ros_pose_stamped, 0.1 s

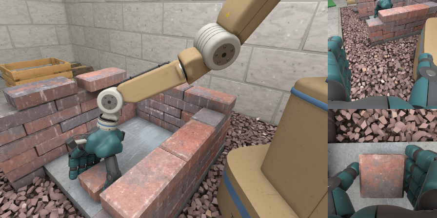R 648 -262 110, 27 23 -94, 66 -75 1, 92, tips 0 -60 180, 43 58 184, 14 58 184, -14 58 184, -43 58 184. L 377 356 323, 35 -87 -35, -93 -38 0, 156, tips 0 97 180, 43 -93 183, 14 -93 183, -14 -93 183, -43 -93 183. Camera 513 158 581, -16 -87 -47, -99 16 4
right_pose: {position: {x: 0.6476, y: -0.2625, z: 0.1103}, orientation: {x: -0.920, y: -0.350, z: -0.167, w: 0.060}}
right_gripper: {position: 0.0922}
right_thumb: {thumb_x: 0.0000, thumb_y: -0.0603, thumb_z: 0.1801}
right_index: {index_x: 0.0427, index_y: 0.0577, index_z: 0.1838}
right_middle: {middle_x: 0.0142, middle_y: 0.0578, middle_z: 0.1838}
right_ring: {ring_x: -0.0142, ring_y: 0.0578, ring_z: 0.1838}
right_little: {little_x: -0.0427, little_y: 0.0577, little_z: 0.1838}
left_pose: {position: {x: 0.3769, y: 0.3564, z: 0.3225}, orientation: {x: 0.682, y: -0.459, z: 0.472, w: 0.317}}
left_gripper: {position: 0.1564}
left_thumb: {thumb_x: 0.0000, thumb_y: 0.0966, thumb_z: 0.1802}
left_index: {index_x: 0.0427, index_y: -0.0934, index_z: 0.1834}
left_middle: {middle_x: 0.0142, middle_y: -0.0934, middle_z: 0.1834}
left_ring: {ring_x: -0.0142, ring_y: -0.0934, ring_z: 0.1834}
left_little: {little_x: -0.0427, little_y: -0.0934, little_z: 0.1834}

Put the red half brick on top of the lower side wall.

right_pose: {position: {x: 0.6476, y: -0.2633, z: 0.1245}, orientation: {x: -0.920, y: -0.350, z: -0.166, w: 0.060}}
right_gripper: {position: 0.0774}
right_thumb: {thumb_x: 0.0000, thumb_y: -0.0387, thumb_z: 0.1782}
right_index: {index_x: 0.0427, index_y: 0.0473, index_z: 0.1836}
right_middle: {middle_x: 0.0142, middle_y: 0.0461, middle_z: 0.1836}
right_ring: {ring_x: -0.0142, ring_y: 0.0461, ring_z: 0.1836}
right_little: {little_x: -0.0427, little_y: 0.0461, little_z: 0.1836}
left_pose: {position: {x: 0.3768, y: 0.3564, z: 0.3221}, orientation: {x: 0.682, y: -0.459, z: 0.472, w: 0.318}}
